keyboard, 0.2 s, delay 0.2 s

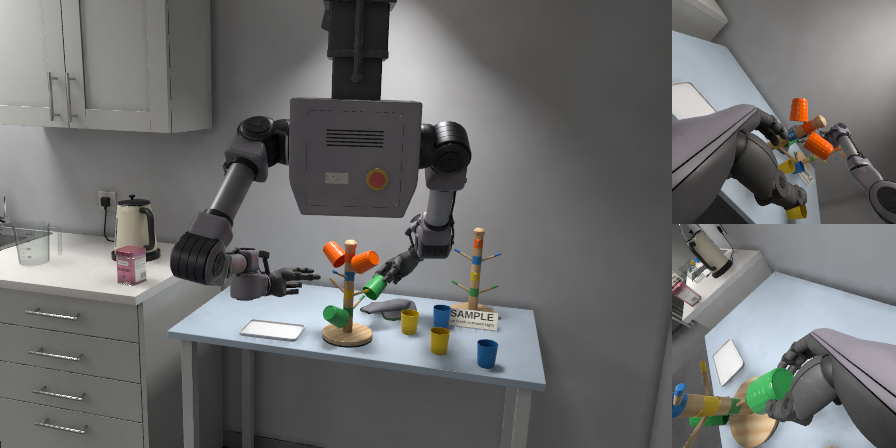R 167 614 1894, -58 52 -63, -46 43 78, 42, tips 16 17 124, 23 75 125, 5 75 125, -12 43 55, -28 40 51. L -51 513 1609, 97 3 22, 22 -21 -95, 71, tips 15 -4 125, 24 -90 126, 5 -90 125, -11 -41 66, -27 -38 59. Base. Camera 1568, 1 22 98, 100 -3 0

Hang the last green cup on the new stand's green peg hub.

R> a9 f6 s6 q1 l1 x15 thumb -1 0 0
